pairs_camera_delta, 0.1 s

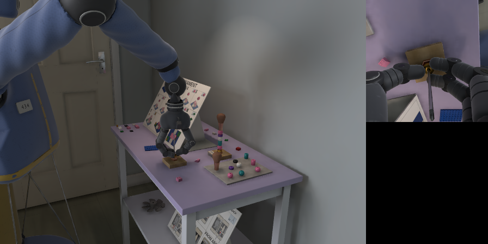R -30 124 1175, -1 95 30, -99 3 -14, 4, tips 0 -15 159, 15 13 161, -15 11 160. Base. Camera 508, 0 -95 -30

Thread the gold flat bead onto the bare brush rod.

position x=+0 y=+6 z=+2 rotation rx=+0.1 ry=+0.0 rz=-0.1 grip=-4 thumb thumb_x=+0 thumb_y=+4 thumb_z=-2 index index_x=+0 index_y=-6 index_z=-3 middle middle_x=+0 middle_y=-1 middle_z=+0 | base forward=+0 left=+0 turn_left=+0.0
